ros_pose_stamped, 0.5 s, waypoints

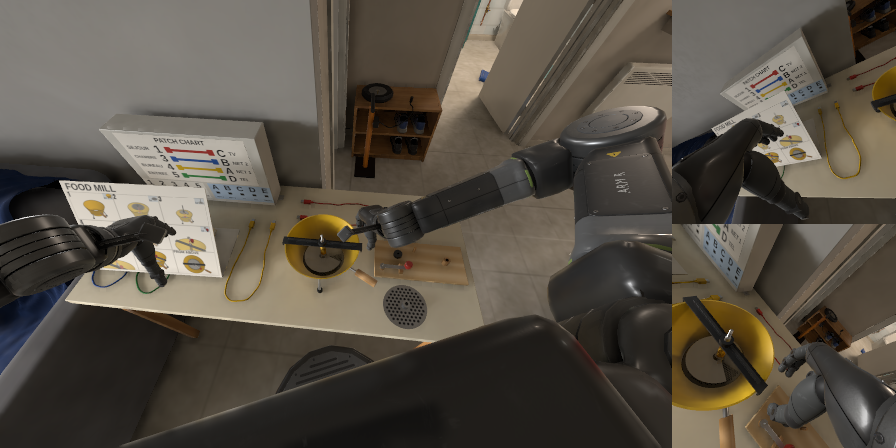R 386 -197 906, 0 0 -100, 100 -5 0, 48, tips 15 15 125, 23 78 126, 7 78 126, -10 41 65, -22 39 58. L 385 253 1028, 0 0 -100, -100 0 0, 96, tips 15 12 123, 21 -106 124, 4 -106 125, -13 -107 122, -28 -104 102. Base. Head -16 54. Camera 62 -20 1468, 56 -16 -81, -27 -96 0
right_pose: {position: {x: 0.3865, y: -0.1973, z: 0.9064}, orientation: {x: -0.724, y: -0.690, z: 0.002, w: 0.000}}
right_gripper: {position: 0.0477}
right_thumb: {thumb_x: 0.0151, thumb_y: 0.0153, thumb_z: 0.1246}
right_index: {index_x: 0.0235, index_y: 0.0780, index_z: 0.1256}
right_middle: {middle_x: 0.0067, middle_y: 0.0780, middle_z: 0.1257}
right_ring: {ring_x: -0.0101, ring_y: 0.0406, ring_z: 0.0646}
right_little: {little_x: -0.0215, little_y: 0.0394, little_z: 0.0581}
left_pose: {position: {x: 0.3852, y: 0.2530, z: 1.0284}, orientation: {x: 0.708, y: -0.706, z: 0.001, w: 0.001}}
left_gripper: {position: 0.0960}
left_thumb: {thumb_x: 0.0150, thumb_y: 0.0120, thumb_z: 0.1231}
left_index: {index_x: 0.0211, index_y: -0.1057, index_z: 0.1242}
left_middle: {middle_x: 0.0040, middle_y: -0.1062, middle_z: 0.1253}
left_ring: {ring_x: -0.0125, ring_y: -0.1069, ring_z: 0.1215}
left_little: {little_x: -0.0281, little_y: -0.1044, little_z: 0.1022}
base: {forward: 0.0000, left: 0.0000, turn_left: 0.000}
head: {pan: -0.273, tilt: 0.947}

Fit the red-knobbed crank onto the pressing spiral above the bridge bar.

right_pose: {position: {x: 0.3279, y: -0.3385, z: 0.8060}, orientation: {x: -0.571, y: -0.821, z: 0.001, w: -0.002}}
right_gripper: {position: 0.0479}
right_thumb: {thumb_x: 0.0152, thumb_y: 0.0153, thumb_z: 0.1247}
right_index: {index_x: 0.0235, index_y: 0.0781, index_z: 0.1256}
right_middle: {middle_x: 0.0066, middle_y: 0.0786, middle_z: 0.1256}
right_ring: {ring_x: -0.0102, ring_y: 0.0406, ring_z: 0.0657}
right_little: {little_x: -0.0215, little_y: 0.0394, little_z: 0.0598}
left_pose: {position: {x: 0.3843, y: 0.2528, z: 1.0289}, orientation: {x: 0.708, y: -0.706, z: 0.001, w: 0.001}}
base: {forward: 0.0000, left: 0.0001, turn_left: 0.000}
